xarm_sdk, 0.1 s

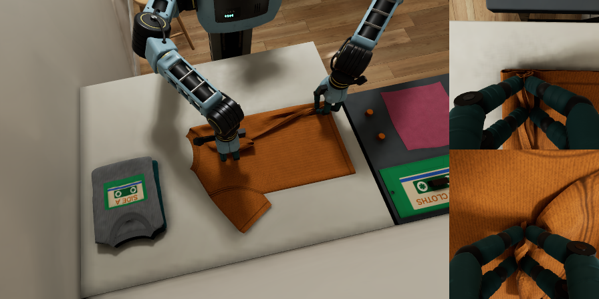R 597 -162 25, 0 0 -100, -100 0 0, 0, tips 19 -7 131, 19 8 131, -19 3 131, -19 -14 130. L 515 183 25, 0 0 -100, 100 0 0, 0, tips 19 7 131, 19 -8 132, -19 -2 131, -19 13 130. Base. Camera 867 -202 754, -35 4 -93, 21 98 -4
right.set_servo_cartesian([597.2, -162.4, 25.4, -179.9, -0.2, -89.8])
right.set_gripper_position(0)
right.move_thumb(18.5, -7.4, 130.5)
right.move_index(18.6, 8.4, 131.1)
right.move_middle(-18.6, 2.5, 130.8)
right.move_ring(-18.6, -13.8, 130.3)
left.set_servo_cartesian([515.3, 182.6, 25.1, -179.8, -0.1, 90.1])
left.set_gripper_position(0)
left.move_thumb(18.6, 7.1, 130.6)
left.move_index(18.6, -7.9, 131.6)
left.move_middle(-18.6, -2.5, 130.5)
left.move_ring(-18.6, 13.1, 130.2)
base.move(0.0, 0.0, 0.0)

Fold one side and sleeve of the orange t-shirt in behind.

right.set_servo_cartesian([602.4, -162.1, 24.8, -179.9, -0.2, -89.9])
right.move_thumb(18.6, 21.3, 110.8)
right.move_index(18.6, -32.9, 96.4)
right.move_middle(-18.6, -35.1, 95.2)
right.move_ring(-18.6, 26.3, 99.6)
left.set_servo_cartesian([523.3, 182.9, 24.5, -179.8, -0.1, 90.1])
left.move_thumb(18.4, -22.0, 111.2)
left.move_index(18.6, 34.6, 95.7)
left.move_middle(-18.6, 35.3, 96.6)
left.move_ring(-18.6, -26.9, 100.4)
